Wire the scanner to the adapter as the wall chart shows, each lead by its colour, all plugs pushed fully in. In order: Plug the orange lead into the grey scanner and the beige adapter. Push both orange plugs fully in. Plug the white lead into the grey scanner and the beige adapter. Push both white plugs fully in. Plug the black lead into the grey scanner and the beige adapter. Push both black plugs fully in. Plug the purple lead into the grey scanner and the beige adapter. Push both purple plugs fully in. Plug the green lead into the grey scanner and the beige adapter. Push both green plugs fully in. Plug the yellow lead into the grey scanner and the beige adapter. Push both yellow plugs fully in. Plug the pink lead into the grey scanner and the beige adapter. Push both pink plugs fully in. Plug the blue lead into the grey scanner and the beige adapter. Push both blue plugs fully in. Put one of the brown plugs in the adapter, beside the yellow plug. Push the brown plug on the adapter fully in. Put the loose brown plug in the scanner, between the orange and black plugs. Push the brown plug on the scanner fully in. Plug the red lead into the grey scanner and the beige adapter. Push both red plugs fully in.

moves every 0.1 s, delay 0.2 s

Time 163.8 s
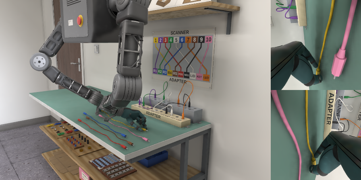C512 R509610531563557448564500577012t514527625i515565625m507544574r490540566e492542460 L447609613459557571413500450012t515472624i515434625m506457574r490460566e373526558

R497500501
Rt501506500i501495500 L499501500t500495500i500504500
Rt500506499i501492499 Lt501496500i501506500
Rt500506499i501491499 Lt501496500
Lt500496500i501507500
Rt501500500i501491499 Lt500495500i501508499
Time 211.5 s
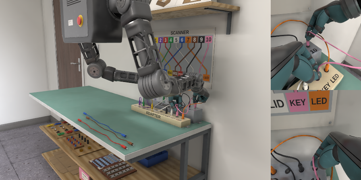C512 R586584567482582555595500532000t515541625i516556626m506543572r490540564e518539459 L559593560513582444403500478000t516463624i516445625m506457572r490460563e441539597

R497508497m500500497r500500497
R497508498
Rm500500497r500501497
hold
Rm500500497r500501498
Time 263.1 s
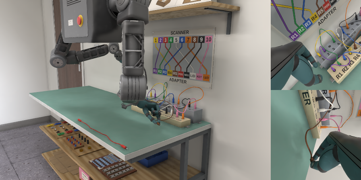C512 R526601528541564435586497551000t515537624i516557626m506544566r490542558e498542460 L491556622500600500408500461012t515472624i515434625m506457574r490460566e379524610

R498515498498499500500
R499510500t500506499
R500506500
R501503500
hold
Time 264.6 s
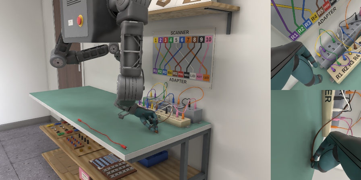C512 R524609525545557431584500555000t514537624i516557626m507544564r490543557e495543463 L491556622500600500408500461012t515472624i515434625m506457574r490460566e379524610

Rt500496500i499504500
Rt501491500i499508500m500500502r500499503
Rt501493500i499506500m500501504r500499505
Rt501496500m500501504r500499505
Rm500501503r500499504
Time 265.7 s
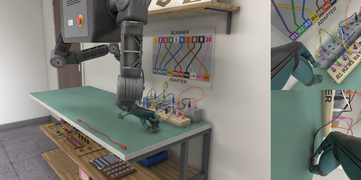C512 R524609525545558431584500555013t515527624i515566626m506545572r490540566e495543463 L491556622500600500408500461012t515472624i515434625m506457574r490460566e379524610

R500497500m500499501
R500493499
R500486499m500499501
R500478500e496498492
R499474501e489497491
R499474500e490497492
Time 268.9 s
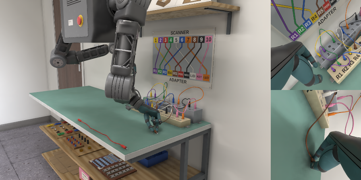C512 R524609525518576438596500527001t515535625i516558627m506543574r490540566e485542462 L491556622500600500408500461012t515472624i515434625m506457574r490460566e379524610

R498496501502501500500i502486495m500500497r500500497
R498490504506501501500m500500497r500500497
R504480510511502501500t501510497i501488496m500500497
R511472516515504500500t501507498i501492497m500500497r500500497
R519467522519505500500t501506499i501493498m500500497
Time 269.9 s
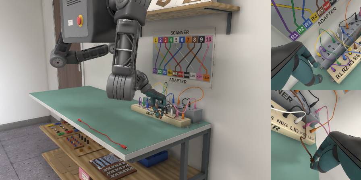C512 R535589541511596475599492515001t515535625i516557626m506545566r490541558e492542459 L491556622500600500408500461012t515472624i515434625m506457574r490460566e379524610

R529479529525506501500t501508497i501491497e520501502
R530484529526506501500t501506498i501493498e516500502
R529487529527506501500t501508497i501491497e509501503
R528489530527507500500i502490497m500500499r500500499e504501505
R529490530528507500500t501510497i502489496m500500498r500501499e503502507
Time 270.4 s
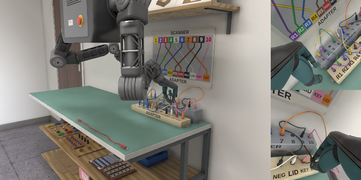C512 R550578557509598515600491501001t516535624i516557626m506545566r490542558e499542460 L491556622500600500408500461012t515472624i515434625m506457574r490460566e379524610

R529492529527506501500t501511497i502488496r500501498e508501506
R527497527525506501500t501513496i502487495m500500498e513500506
R525503525523506500500e511500508
R520515520519505500500e508501508
R514523515514503500500e510500506
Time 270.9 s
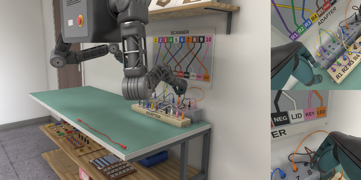C512 R565573574512580559599496485000t516535624i516556626m506545564r490543557e503543464 L491556622500600500408500461012t515472624i515434625m506457574r490460566e379524610

R509522509509502500500e508500505
R505517505505501500500e502500505
R502509502502501500500t502512496i502489496
R501503501t501508498i501493498
Rt501506498i501494498m500500501r500500501
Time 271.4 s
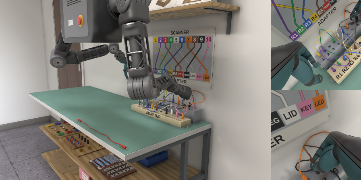C512 R572582583515564575598500480000t516535624i516556626m506545563r490543556e507543468 L491556622500600500408500461012t515472624i515434625m506457574r490460566e379524610

Rm500500502
Rr500499502
Rm500500502
hold
R498503499
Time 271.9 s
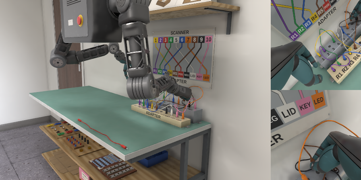C512 R573582583516564575598500479001t516535624i516557626m507545565r490542557e507543468 L491556622500600500408500461012t515472624i515434625m506457574r490460566e379524610

R497507498
R498508498
R500506499
R500504500t499506499i501492498r500500501
R500503500
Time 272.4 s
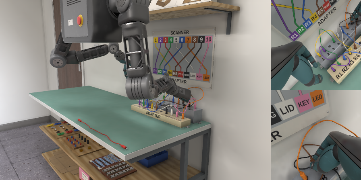C512 R572584582516564575598500479001t516535624i516557626m507545566r490542558e505543468 L491556622500600500408500461012t515472624i515434625m506457574r490460566e379524610

R500503499
R500502499
R500502500
hold
Rt501508498i502491497
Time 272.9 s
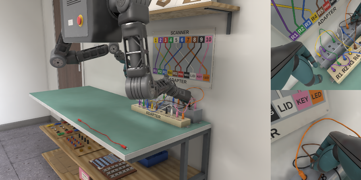C512 R572585582516564575598500479001t515534625i516556626m507545566r490542559e505543468 L491556622500600500408500461012t515472624i515434625m506457574r490460566e379524610

Rt501509498i502490497r500500499
Rt501512496i502487495m500500499
Rt500510497i501490497m500500498r500501498
Rt501512497i502488496
Rt501510497i502490497r500501498
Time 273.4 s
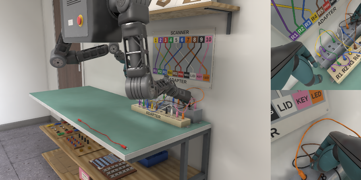C512 R572586582516564575598500479000t515535625i516555626m507545566r490542559e505543468 L491556622500600500408500461012t515472624i515434625m506457574r490460566e379524610

Rt501512497i502488496m500500499
Rt500510497i501489496
R500501500
Rt501512496i502487495
Rt501514495i503486495
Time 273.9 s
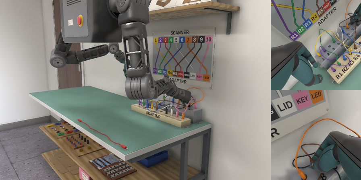C512 R572586582516564575598500479000t515535625i516555626m507545564r490543556e505543468 L491556622500600500408500461012t515472624i515434625m506457574r490460566e379524610

Rt501516495i503485495
Rt501518494i502482493m500500499
Rt501516495i501483494
Rt502518494i504482493
R499501500t502520493i504480492
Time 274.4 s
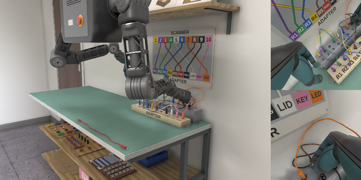C512 R572586582516564575598500479000t515535625i516555626m507545563r490543556e505543468 L491556622500600500408500461012t515472624i515434625m506457574r490460566e379524610

hold
Rt501509497i499491496
Rt503511496i502489495
Rt504513495i503486494
Rt504515495
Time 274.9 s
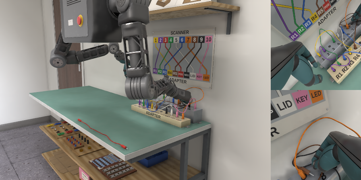C512 R572586582516564575598500479000t513541623i517550625m507545563r490543556e505543468 L491556622500600500408500461012t515472624i515434625m506457574r490460566e379524610

hold
R500500500
Rt503511496i502489495m500500502r500500501
Rt503501499i500500499m500499506r500498505
Rt503492500i499510500m500498508r500498508
Rt502490501i498512501m500500506r500499505
Rm500500502r500499505
Ri499507501m500500502
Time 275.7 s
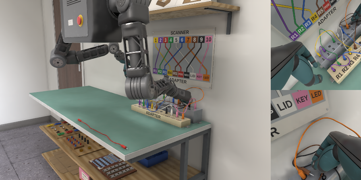C512 R572586582516564575598500479000t515535624i516557625m507543570r490541563e505543468 L491556622500600500408500461012t515472624i515434625m506457574r490460566e379524610

Rm500500502
hold
Ri500502500m499500502
hold
Rm500500501
hold
R500497501i499501500
R500492503e508499499
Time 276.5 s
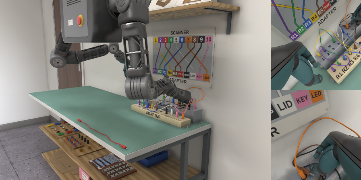C512 R572586582516564575598500479008t515531624i516564626m506544574r490540566e505543468 L491556622500600500408500461012t515472624i515434625m506457574r490460566e379524610

R501492504e509499499
hold
hold
Ri500500499
R500500500
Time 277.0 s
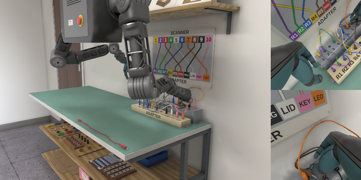C512 R572584583516564575598500479008t515531624i515564626m506544574r490540566e507543468 L491556622500600500408500461012t515472624i515434625m506457574r490460566e379524610

hold
R499497499497500501500i499500501
R498492498493501502500
R497488498488503503500
R494486499482504506500e517499514
R493488503478505508500i500499500e530496524
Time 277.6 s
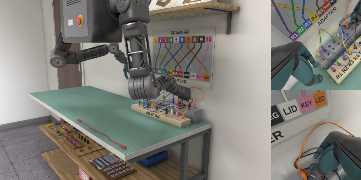C512 R571582582516570570597500478007t515531624i515563626m506544574r490540566e508543468 L491556622500600500408500461012t515472624i515434625m506457574r490460566e379524610

R496493507475505508500e535493534
R496497510474506508500e532491544
R496498511475506508500e522490550
R496499511476506509500e512489551
R496500510477505508500e506486551
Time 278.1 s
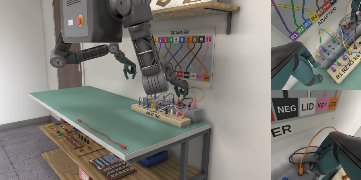C512 R568578584510593534594502467007t515531624i515562626m506544574r490540566e521541483 L491556622500600500408500461012t515472624i515434625m506457574r490460566e379524609

R497499508481504506500e504487541
R498499506487503504500
R499500503493502503500
R500500501497500501500
hold
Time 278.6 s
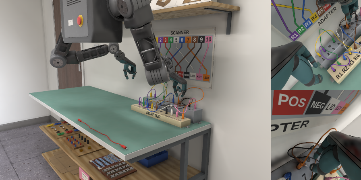C512 R566578587501600501591500459007t515531624i515562626m506544574r490540566e525534506 L491556622500600500408500461012t515472624i515434625m506457574r490460566e379524610

R500500499500500500500
hold
R501506500
R502513500
R502518500
R502520500
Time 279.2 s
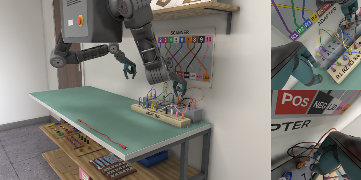C512 R566579587500600500591500460007t515531624i515562626m506544574r490540566e525534507 L491556622500600500408500461012t515472624i515434625m506457574r490460566e379524610

R502518500
R501515500
R500511500
R500508501
R500505501
